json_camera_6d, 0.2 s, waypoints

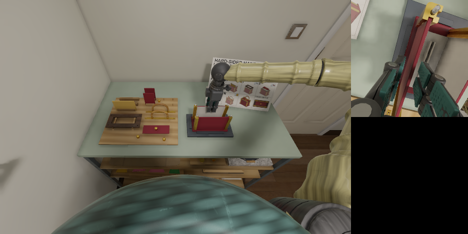R 205 -55 826, 0 63 77, 0 77 -63, 26. Base. Head -10 51. Camera 732, 0 -63 -78
{"arm": {"position": [0.205, -0.055, 0.826], "rotation": [1.000, 0.000, 0.002, 0.001, 0.774, -0.634], "gripper": 0.026}, "base": [0.000, 0.000, 0.000], "head": [-0.173, 0.889]}

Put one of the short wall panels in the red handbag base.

{"arm": {"position": [0.195, -0.080, 0.795], "rotation": [1.000, -0.008, 0.004, 0.009, 0.769, -0.639], "gripper": 0.026}, "base": [0.000, 0.000, 0.000], "head": [-0.168, 0.888]}
